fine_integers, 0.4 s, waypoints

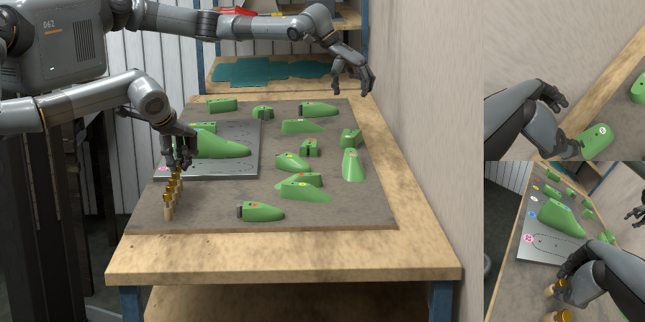R 493 -50 77, 0 0 -100, -1 100 0, 12, tips 17 31 124, 25 61 125, 6 59 125, -13 40 67. L 720 454 170, 0 0 -100, -97 -22 0, 60, tips 16 -9 123, 27 -85 125, 6 -85 124, -13 -40 66. Base. Camera 1510 -1319 634, -52 79 -32, 84 53 -4
49315,-4950,7657,82,-31403,-66,1204,1678,3134,12405,2476,6122,12548,560,5854,12500,-1310,4025,6703,71977,45396,16970,24566,-19543,64,5967,1635,-869,12348,2700,-8465,12484,560,-8508,12439,-1309,-4004,6643,0,0,0

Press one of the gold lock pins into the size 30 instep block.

49307,-5000,7670,-45,-31473,-114,0,1812,4889,11905,2374,5241,12269,560,5353,12195,-1310,4025,6453,71968,45384,16885,24565,-19541,60,6031,1646,-802,12349,2698,-8483,12484,560,-8543,12431,-1313,-4003,6654,-5,1,-3
